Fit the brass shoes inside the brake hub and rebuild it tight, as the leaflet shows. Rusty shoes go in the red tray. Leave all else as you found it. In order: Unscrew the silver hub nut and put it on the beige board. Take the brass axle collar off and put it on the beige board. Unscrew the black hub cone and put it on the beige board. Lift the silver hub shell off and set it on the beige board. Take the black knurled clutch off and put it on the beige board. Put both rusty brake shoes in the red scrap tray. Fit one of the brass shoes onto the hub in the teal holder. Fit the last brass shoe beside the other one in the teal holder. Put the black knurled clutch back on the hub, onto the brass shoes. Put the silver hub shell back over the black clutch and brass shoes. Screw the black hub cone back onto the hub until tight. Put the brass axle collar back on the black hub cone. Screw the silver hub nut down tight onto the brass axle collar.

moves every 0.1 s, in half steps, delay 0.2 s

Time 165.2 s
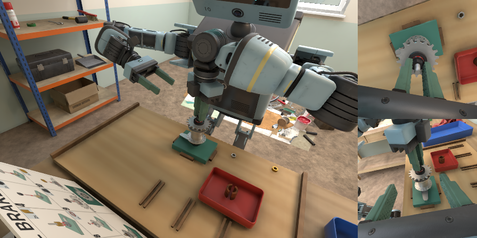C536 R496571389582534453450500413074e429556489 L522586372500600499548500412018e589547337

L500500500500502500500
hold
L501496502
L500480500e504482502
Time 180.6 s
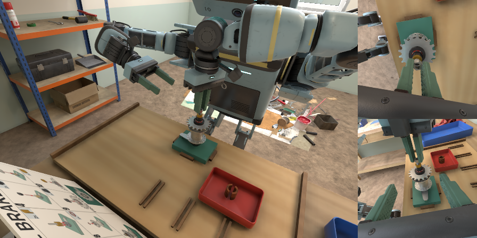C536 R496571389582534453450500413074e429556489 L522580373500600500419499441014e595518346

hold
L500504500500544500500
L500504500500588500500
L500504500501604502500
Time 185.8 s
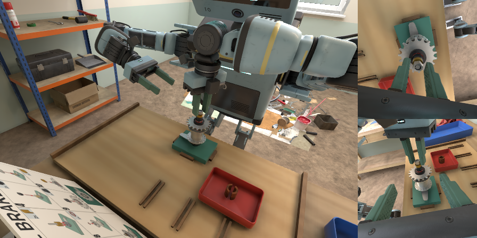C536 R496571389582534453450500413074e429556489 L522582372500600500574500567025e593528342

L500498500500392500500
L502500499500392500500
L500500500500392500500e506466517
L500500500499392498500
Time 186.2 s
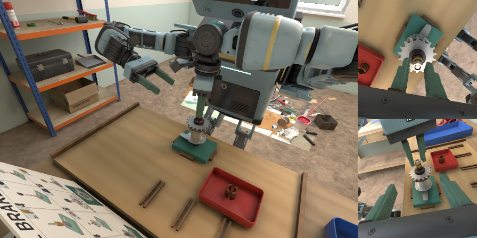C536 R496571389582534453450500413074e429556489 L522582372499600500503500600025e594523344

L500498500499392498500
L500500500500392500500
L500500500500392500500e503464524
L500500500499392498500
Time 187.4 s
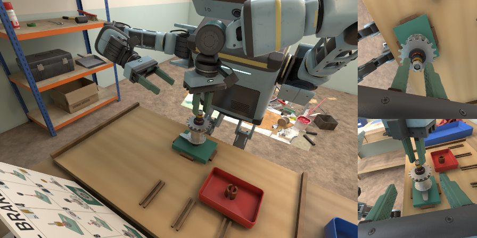C536 R496571389582534453450500413074e429556489 L522582372499600500409499459025e596507355

L500502500500500500475
hold
L500500500
hold
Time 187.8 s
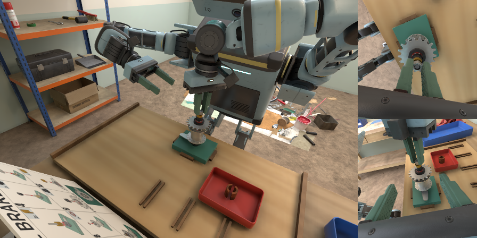C536 R496571389582534453450500413074e429556489 L523582372499600500409499459015e595507355

L500500500500518500500e498520482
L498500501500560500500e496564448
L500500500500594500500e493588436
L500500500501606502500
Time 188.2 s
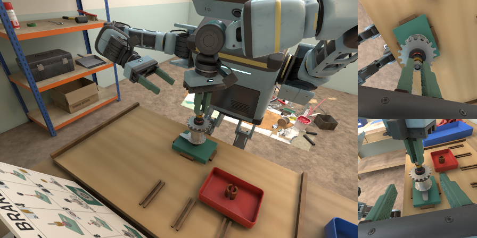C536 R496571389582534453450500413074e429556489 L522582372500600499402500478014e595513350

L500500500501608502500
L500500500500608500500
L500500500502608499500
L500500500502608499500
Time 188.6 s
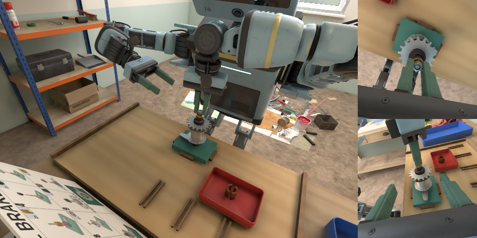C536 R496571389582534453450500413074e429556489 L522582372500600499416500554014e594524343

L500500500501606502500
L500500500501604502500e497520492
L500502500500604500500e498510497
L500502500500606500500
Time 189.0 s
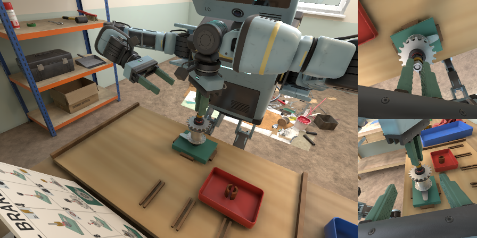C536 R496571389582534453450500413074e429556489 L522582372500600500480500598014e593530341

L500502500502608499500e496520493
L500502500502608499500
L500502500503608501500
L500502500503608501500
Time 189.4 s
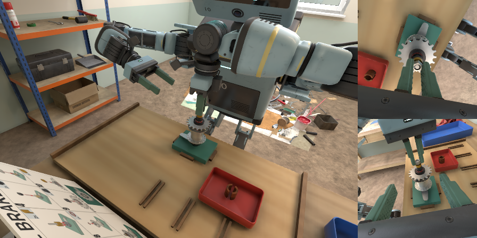C536 R496571389582534453450500413074e429556489 L522582372500600499556500583014e592534340

L500502500503608501500e499520494
L500502500500608500500
L500502500500608500500
L500502500503608501500
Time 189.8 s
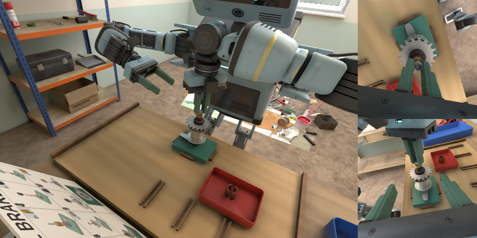C536 R496571389582534453450500413074e429556489 L522582372500600500598500517014e590539338

L500502500503608501500
L500502500502608499500e494514499
L500502500500608500500e499490503
L498502501501608502500e501492502
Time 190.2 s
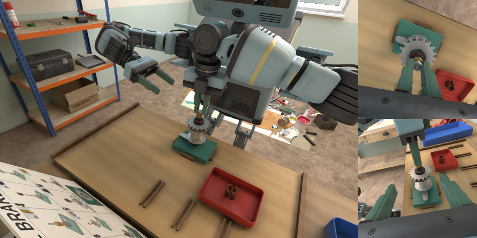C536 R496571389582534453450500413074e429556489 L523582372500600500581500441014e589544338

L498502501503608501500
L498502501503608501500
L498502501501596502500e496516498
L498502501500556500500
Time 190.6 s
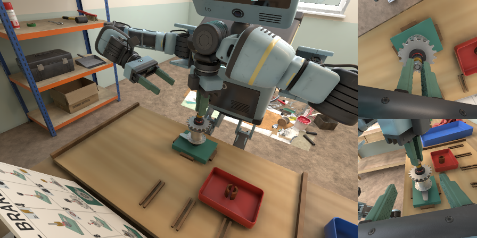C536 R496571389582534453450500413074e429556489 L523582372501600500514500401014e589545337

hold
hold
L498502501501500502511
hold
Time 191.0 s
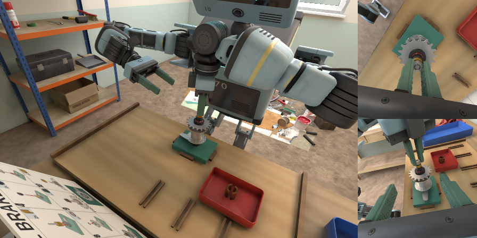C536 R496571389582534453450500413074e429556489 L523582372501600499489499401014e588545337

hold
hold
L500498500500498500500
L500500500499466498500e507476503
L500500500499424498500e511454507
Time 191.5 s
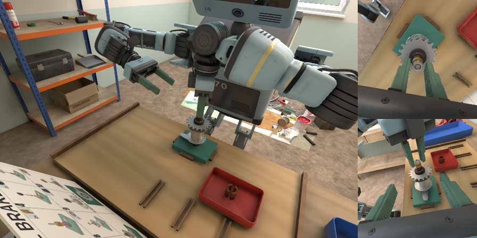C536 R496571389582534453450500413074e429556489 L522582372500600500489500401025e589546337

L500498500500400500500
L500498500500392500500
L500502500500392500500e508478505
L500500500499392498500
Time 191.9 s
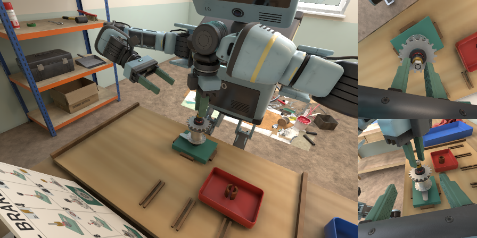C536 R496571389582534453450500413074e429556489 L522582373500600500544500410025e590539338

L500498500497392499500
L500498500498392501500
L500502500500394500500e509474506
L502500499500396500500
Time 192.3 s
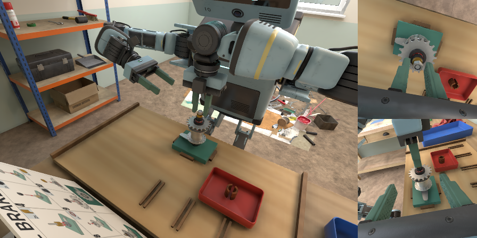C536 R496571389582534453450500413074e429556489 L522582372501600500595499469025e592534340

L500500500499396498500e503486505
L500500500499394498500
L500500500497392499500
L500498500498392501500
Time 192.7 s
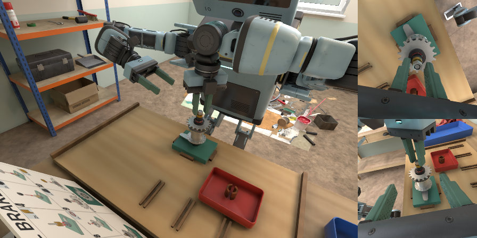C536 R496571389582534453450500413074e429556489 L522582372501600500589499546025e593529341

L500500500500392500500e506470513
L502500499499392498500
L500500500497392499500
L500500500497392499500
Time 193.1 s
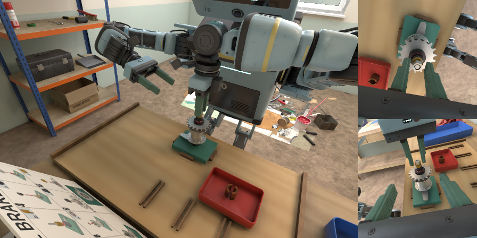C536 R496571389582534453450500413074e429556489 L523582372501600500529500596025e594523344

L500500500500392500500e504466518
L500500500500392500500
L500498500499392498500
L500500500499392498500
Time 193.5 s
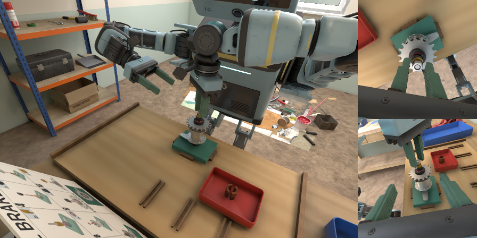C536 R496571389582534453450500413074e429556489 L523582372500600500451500587025e595516347

L500500500497392499500e504464528
L500500500497392499500
L500498500498394501500
L500498500500396500500e501482513
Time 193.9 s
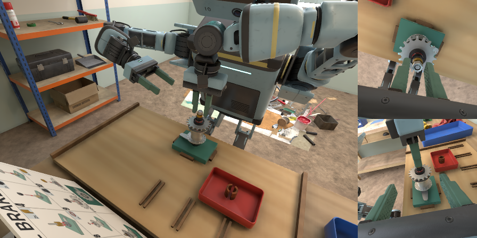C536 R496571389582534453450500413074e429556489 L523582372501600500403501524025e595509353

L502500499499420498500e501502497
L499502498499462498500
L500502500500490500500
hold
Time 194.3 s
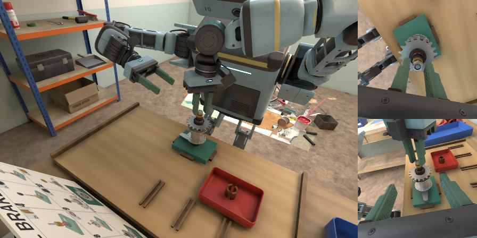C536 R496571389582534453450500413074e429556489 L523582372501600500408500461025e595508354

hold
L500500500500500500475
hold
hold
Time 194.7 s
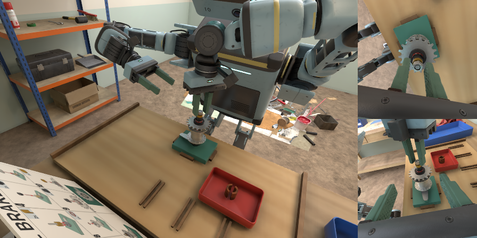C536 R496571389582534453450500413074e429556489 L523582372500600500409500459025e595508354

hold
L500500500500526500500e500526477
L500500500502568499500e499562449
L500498500503598501500
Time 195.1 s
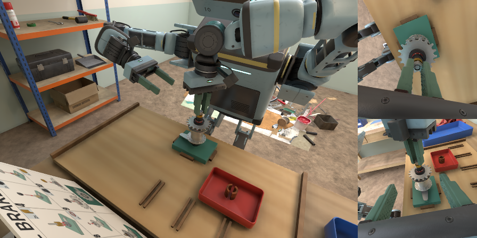C536 R496571389582534453450500413074e429556489 L522582372500600500408500461014e595510353

L500498500503608501500
L500498500501608502500
L500498500501606502500
L500498500503608501500
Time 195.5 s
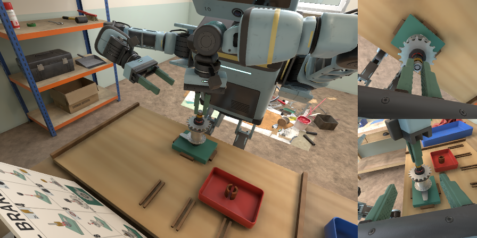C536 R496571389582534453450500413074e429556489 L522582372500600500405501531014e594521345

L502498499503608501500
L502498499501608502500e497528488
L502498499501608502500
L502498499501606502500e496520493
